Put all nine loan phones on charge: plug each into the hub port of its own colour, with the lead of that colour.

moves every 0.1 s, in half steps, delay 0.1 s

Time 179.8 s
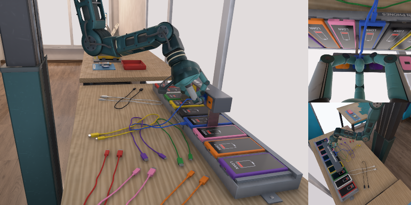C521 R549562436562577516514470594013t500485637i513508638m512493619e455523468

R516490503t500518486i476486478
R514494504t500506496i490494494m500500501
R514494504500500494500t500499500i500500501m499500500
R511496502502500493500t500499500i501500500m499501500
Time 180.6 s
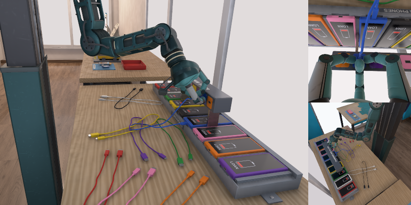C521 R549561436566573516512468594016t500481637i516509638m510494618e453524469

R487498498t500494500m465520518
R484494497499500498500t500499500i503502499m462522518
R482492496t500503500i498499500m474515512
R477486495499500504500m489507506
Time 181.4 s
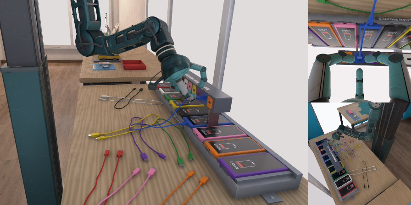C521 R540555434563576516513469594031t500478637i519511637m477513638e449524470

R486488496499500503500m504498499
hold
hold
hold
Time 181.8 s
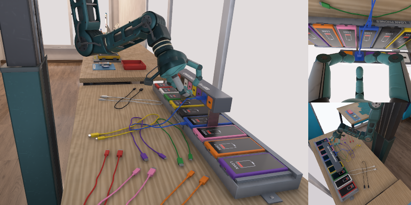C521 R538554434562577515513470594028t500478637i519511637m481511637e448524470

R485504499505516502500t500502500i498499500m502499500
R466510499508534504500t500502498i497498498m503498498
R447516499512552504500t500507496i490494494m510494494
R436520499517564505500t500501499i497498499m503498499
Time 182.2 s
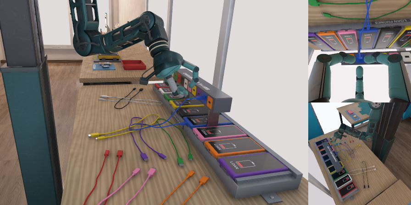C521 R532556433563577506534466588021t500481635i516509635m484509635e444525473

R431520497518570504500t500505498i493496496m507496496
R428520495518572502500t500498502i504502503m496503503
R428522495519574500500t500498502
R431522497518574496500
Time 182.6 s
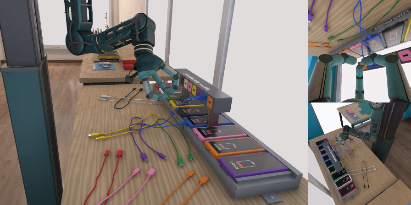C521 R517560432560579484572456554018t500482635i514508635m486508635e437525476

R431522497517574494500
R431522497516574492500
R431522497516574490500
R433522496514574491500
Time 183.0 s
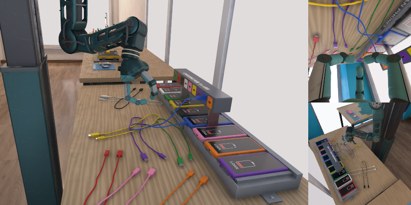C521 R502565430550578463585448505022t500480636i516509636m483510636e429524480

R435520495511576490500
R437518495509576488500
R437518496507576489500
R439518496506574492500
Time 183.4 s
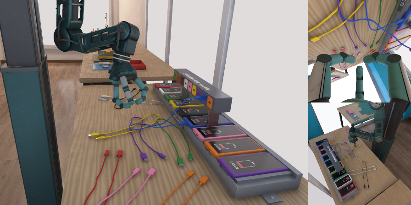C521 R488569429531578446570443457022t500480636i516510636m483510636e424523483

R441518495506574492500
R444516496506576492500
R447516495506576494500
R451516494505576496500
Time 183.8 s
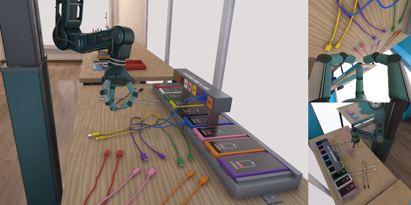C521 R475573428504580440534442426022t500480636i516510636m483510636e423522485

R453516493505576496500
R456520494509574497500
R466538493519562500500
R478556493529544505500
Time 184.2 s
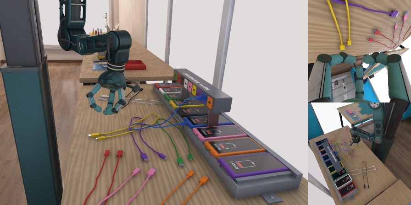C521 R465578427476584451492449415022t500480636i516510636m483510636e429523485

R490558495529524505500
R499544496523508505500
R501524497513500502500
R500508500
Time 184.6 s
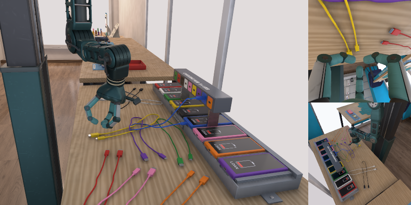C521 R464588427469590469484463409022t500480636i516510636m483510636e437524479

hold
hold
hold
hold
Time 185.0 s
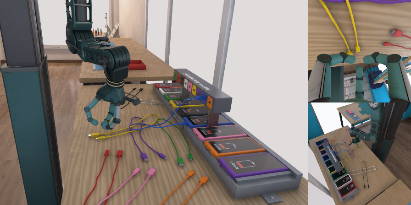C521 R464588427470590469484463408022t500480636i516510636m483510636e437524480

R501520496505496502500
R498538494510494505500
R498540494517494505500
R499532496520494504500
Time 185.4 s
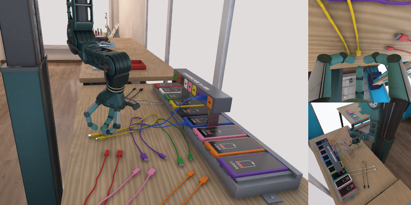C521 R463594426468591474488469406022t500480636i516510636m483510636e440525476

R501524496520496502500
R501516497513500500500
R500506500506500500500
hold
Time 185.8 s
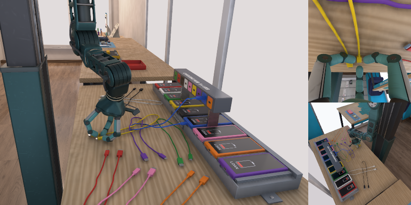C521 R463597426468593483489479403022t500480636i516510636m483510636e443525471

hold
hold
hold
R500502500t500503500i498499500m502499500
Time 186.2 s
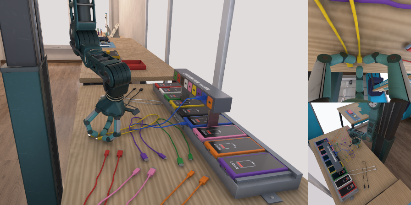C521 R463597426468593483490479403022t500480636i516510636m483510636e443525471

R500504500t500506500i496498500m504498500
hold
Rt500504500i496498500m504498500
Rt500499500i500500501m504498500
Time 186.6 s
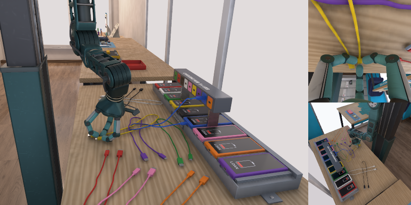C521 R463598426468593483490479403014t500485637i514508637m487508636e443525471

Rm504498501
Ri500500499m504498500
Rm504498500
R500502500502500495500m505497500
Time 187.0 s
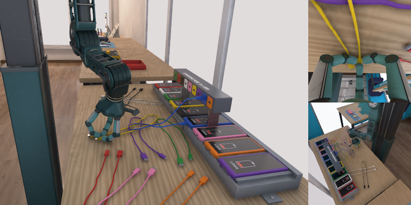C521 R463598426468593483490479403012t500484636i514508637m491505636e443525471

R500504500505500490500
R500506500506500487500m504498500
R500508500507500485500m504498500
R500510500507500483500m503498501
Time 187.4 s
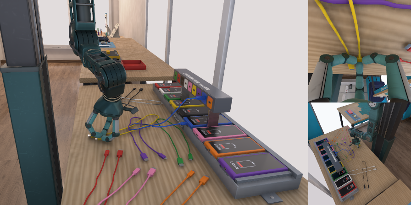C521 R463598426476596487488484402008t500484636i514508636m496502634e443525472

R501510502505500483500
R503508501503500490500m501499503
R503504501m501500504
Rm498501504
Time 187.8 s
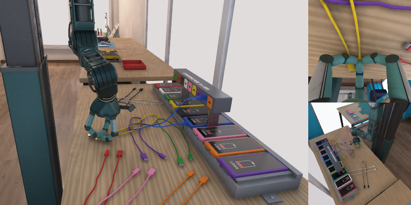C521 R464598426484598490487488402005t500484636i514508636m500500632e442525472

Rt500504498i495497497m500500501
Rt500507496i491495494m503498497
Rt500509495i488493492m506497495
hold
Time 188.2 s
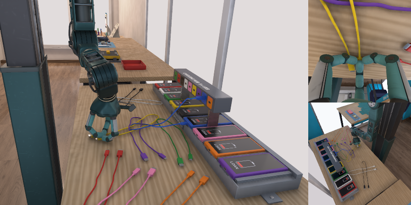C521 R464598426484598490487488402006t500485636i514508636m502499631e442525472

R500502500
Rt500509495m503498498
hold
R500500500496500501500t500511493i486492490m503498498
R498480501485500505500t500513492i484491488m505497497
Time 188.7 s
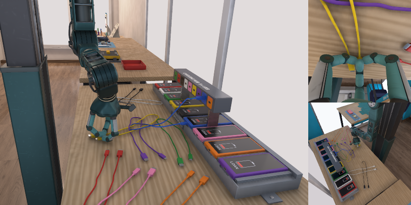C521 R464598426484598490487487402008t500485636i514508636m505497629e442525473

R499458503472498510500i483490487
R503442509462490511500t500510494i487493491m500500501
R506440517457478511500t500507496i491495494m495503505
R511458526471456502500i490494493
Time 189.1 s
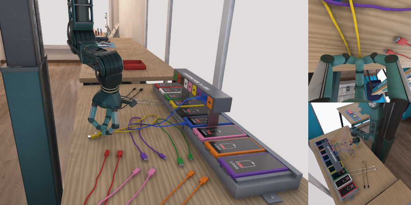C521 R464589427478592468493466406011t500485637i514508637m509495627e434524483

R517482530490436497500i491495494
R521496531501428497500
R523498530503426497500t500508495i491495494m498501502
R526498531506426498500t500509493i489494492m500500501
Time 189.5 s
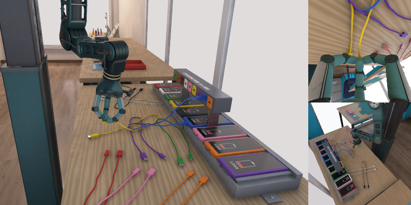C521 R468585433497589455533458415008t500485638i514508637m506497629e425522488

R526498531506426500500t500508494i490494493m499501501
R528498531504428501500
R528498531505428502500t500507495i491495494m498501502
R528498532506426504500
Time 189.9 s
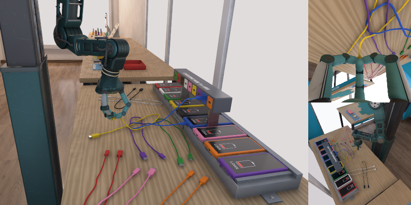C521 R474585439520591463572461442008t500485638i514508637m506497629e421521487

R528498532506426504500
R529496534505426507500m498501502
R531496536503426508500
R533496539501428508500
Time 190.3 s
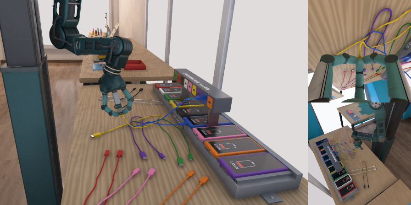C521 R481584447531593480593466487008t500485638i514508637m506497629e420521484

R532496542501428508500
R534494543499428509500
R539494544497428510500
R543494544495426510500
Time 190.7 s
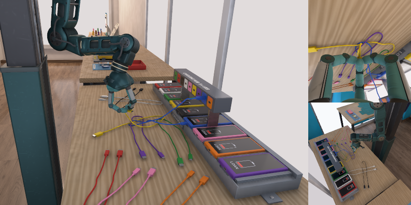C521 R488583456531595497589472536008t500485638i514508637m506497629e422522478

R547496543493426509500
R551496544490428508500
R553498543490430508500
R558504543489434506500
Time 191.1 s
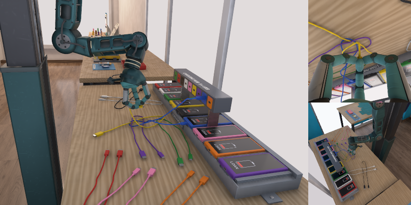C521 R498582465524597505560481578008t500485638i514508637m506497629e430524473

R558514543491442503500
R552526539494464502500
R545534533496486501500
R540528522t500508494
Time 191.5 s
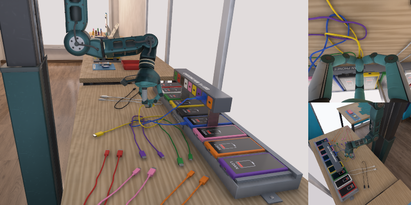C521 R509586474518598507530488594008t500485638i514508637m506497629e440525474

R532518514t500509493i489494492m500500501
R519508506t500508494i490494493m499501501
Rt500507495i491495494m498501502
hold
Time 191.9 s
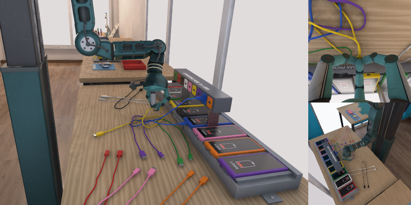C521 R514589477518598506530488595008t500485637i514508637m506497629e445525475

hold
hold
hold
R513498514t500510493i488493491m501500500
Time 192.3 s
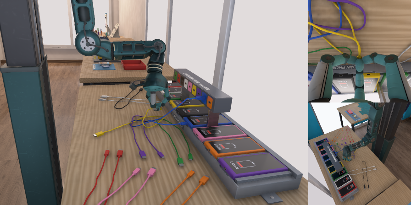C521 R514589476518598506530488595008t500485637i514508637m506497629e445525475

R525496529499502503500t500511492i486492490m502499498
R532494538497502503500t500512492i485491489m503498498
R532496538497502503500
R529498528499502503500
